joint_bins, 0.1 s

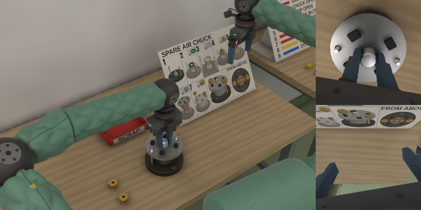R joints 18 110 1 103 113 -104 13, 532 -681 244, 0 0 -100, 0 -100 0, 110. L joints 118 5 -97 105 116 -79 83, 535 -252 99, 0 0 -100, -23 -97 0, 25. Torso joints 447. Camera -40 418 986, 52 -57 -64, -75 -67 -1

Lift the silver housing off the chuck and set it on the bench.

128 128 128 128 128 128 128 255 130 129 130 127 130 125 127 34 128
